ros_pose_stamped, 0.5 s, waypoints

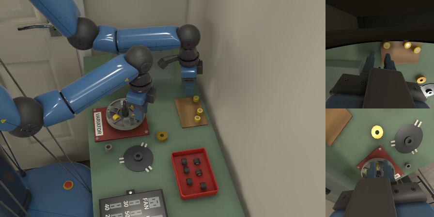R 459 114 94, 0 1 -100, -17 -99 -1, 22. L 596 291 53, 11 1 -99, 11 -99 0, 28. Base. Camera 603 -538 908, -7 64 -76, 99 16 3
right_pose: {position: {x: 0.4585, y: 0.1137, z: 0.0940}, orientation: {x: -0.996, y: 0.085, z: -0.001, w: 0.004}}
right_gripper: {position: 0.0217}
left_pose: {position: {x: 0.5963, y: 0.2911, z: 0.0533}, orientation: {x: -0.997, y: -0.056, z: -0.053, w: 0.004}}
left_gripper: {position: 0.0284}
base: {forward: 0.0000, left: 0.0000, turn_left: 0.000}

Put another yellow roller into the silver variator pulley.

right_pose: {position: {x: 0.4765, y: 0.0959, z: 0.0908}, orientation: {x: -0.996, y: 0.085, z: 0.000, w: 0.002}}
left_pose: {position: {x: 0.6118, y: 0.2770, z: 0.0421}, orientation: {x: -0.996, y: -0.057, z: -0.074, w: 0.005}}
base: {forward: 0.0000, left: -0.0001, turn_left: 0.000}
